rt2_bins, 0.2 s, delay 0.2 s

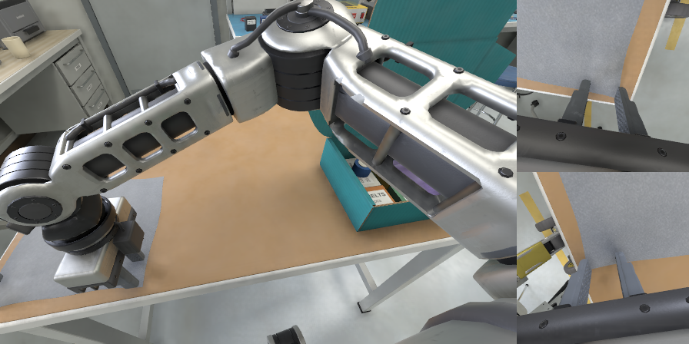R 310 133 22, -1 -1 -100, 99 -15 -1, 33. L 341 354 23, 0 0 -100, -99 15 0, 33. Base. Head -17 46. Camera 117 -24 392, 67 -21 -72, -30 -96 0

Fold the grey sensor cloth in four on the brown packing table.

0 128 128 125 128 128 128 180 128 128 125 128 128 128 178 128 128 128 128 128
